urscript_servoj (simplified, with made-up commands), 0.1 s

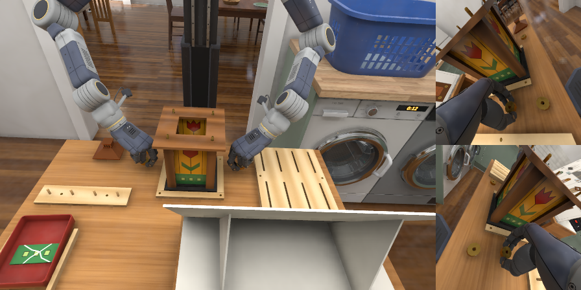R joints 61 47 -110 75 85 -40 -61, 429 -147 15, 0 0 -100, 34 94 0, 19, tips 15 29 124, 23 63 125, 6 62 125, -10 41 57, -21 40 52. L joints 65 38 -100 74 75 -50 -65, 431 154 14, 0 0 -100, -34 94 0, 18, tips 15 -29 124, 24 -63 125, 5 -63 125, -10 -40 58, -21 -39 53. Torso joints 756. Base. Camera 973 46 577, -74 4 -67, 0 100 6
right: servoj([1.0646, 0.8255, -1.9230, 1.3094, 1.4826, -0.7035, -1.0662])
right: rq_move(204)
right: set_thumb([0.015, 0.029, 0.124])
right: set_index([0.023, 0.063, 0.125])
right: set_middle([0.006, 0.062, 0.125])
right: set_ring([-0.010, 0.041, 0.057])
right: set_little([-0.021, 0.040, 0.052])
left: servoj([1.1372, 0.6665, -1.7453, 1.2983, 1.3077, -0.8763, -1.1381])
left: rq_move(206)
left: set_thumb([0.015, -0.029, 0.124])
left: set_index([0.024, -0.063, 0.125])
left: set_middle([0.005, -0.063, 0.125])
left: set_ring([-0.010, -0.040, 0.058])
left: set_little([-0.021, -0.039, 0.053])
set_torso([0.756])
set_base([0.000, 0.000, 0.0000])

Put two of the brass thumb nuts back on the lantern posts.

right: servoj([1.0806, 0.9098, -1.9005, 1.4206, 1.4749, -0.7580, -0.9650])
right: rq_move(244)
right: set_thumb([0.016, 0.045, 0.119])
right: set_index([0.022, 0.056, 0.123])
right: set_middle([0.006, 0.052, 0.121])
right: set_little([-0.021, 0.041, 0.051])
left: servoj([1.1457, 0.7455, -1.7305, 1.4117, 1.3142, -0.9380, -1.0335])
left: rq_move(246)
left: set_thumb([0.017, -0.050, 0.117])
left: set_index([0.022, -0.052, 0.121])
left: set_middle([0.005, -0.054, 0.121])
left: set_ring([-0.010, -0.041, 0.056])
left: set_little([-0.021, -0.040, 0.052])
set_base([0.000, 0.000, 0.0002])
